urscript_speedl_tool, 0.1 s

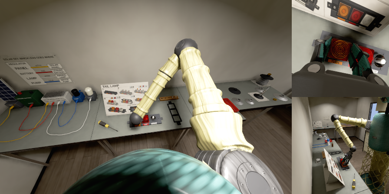R -79 750 457, -7 86 50, 99 0 15, 60. Base. Head -22 46. Camera 808, 0 72 69, 100 0 0

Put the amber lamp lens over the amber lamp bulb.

speedl(in_tool([0.043, 0.003, -0.067, 0.00, 0.00, 0.00]), a=5)
rq_move(117)
set_base([0.000, 0.000, 0.00])
set_head([0.00, 0.00])
